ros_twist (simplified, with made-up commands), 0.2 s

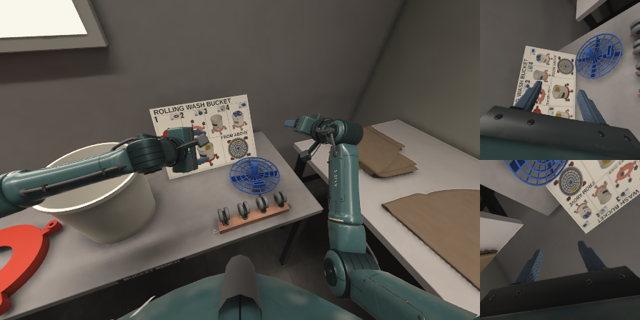R 654 -197 293, 86 24 -45, -4 91 41, 68. L 550 114 291, 80 -34 -50, -56 -9 -82, 69. Base. Head 0 42. Camera 113 0 628, 74 0 -67, 0 -100 0

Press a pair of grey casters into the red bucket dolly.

right_twist: {linear: {x: -0.043, y: 0.005, z: -0.075}, angular: {x: 0.37, y: 0.65, z: -0.11}}
right_gripper: {position: 0.068}
left_twist: {linear: {x: -0.015, y: -0.059, z: -0.073}, angular: {x: 0.10, y: 0.51, z: 0.14}}
left_gripper: {position: 0.069}
cmd_vel: {linear: {x: 0.000, y: 0.000}, angular: {z: 0.00}}
head: {pan: 0.00, tilt: 0.00}
